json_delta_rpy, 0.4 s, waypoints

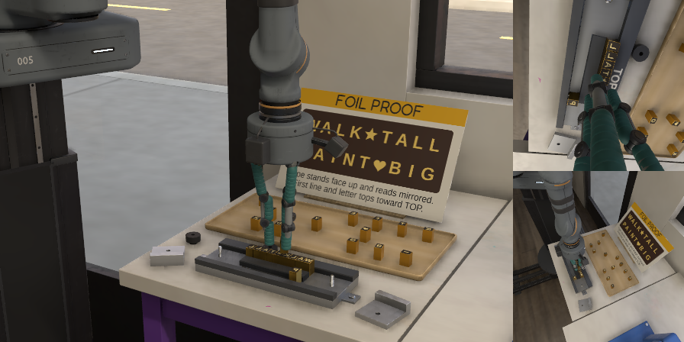R 432 262 70, 0 1 -100, -98 18 0, 20. Camera 1333 -431 587, -77 55 -34, 58 81 -1

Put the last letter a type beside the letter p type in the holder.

{"arm": {"position": {"x": 26.2, "y": -22.2, "z": -11.7}, "rotation": {"roll": -0.2, "pitch": -0.2, "yaw": -25.8}, "grip": 0.12}}
